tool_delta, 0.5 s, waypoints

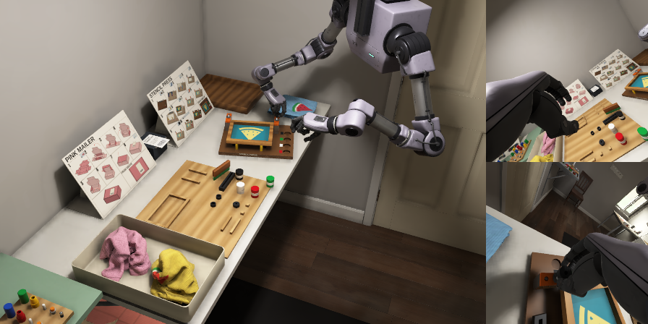R 187 1332 2258, 0 100 1, 81 0 -59, 23, tips 15 27 124, 22 65 126, 5 65 125, -12 43 56, -28 40 51. L 225 1039 1612, -47 84 25, 74 54 -40, 40, tips 15 -19 124, 23 -74 126, 5 -74 125, -11 -40 66, -27 -38 59. Base. Camera 1450, 1 59 81, 100 -1 0

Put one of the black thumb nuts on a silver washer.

R500500513500500500485t501508498i500495499m500496499r500500500l500500500 L500500500500500500499t500499500i500501500m500500500r500500500l500500500 B500500500
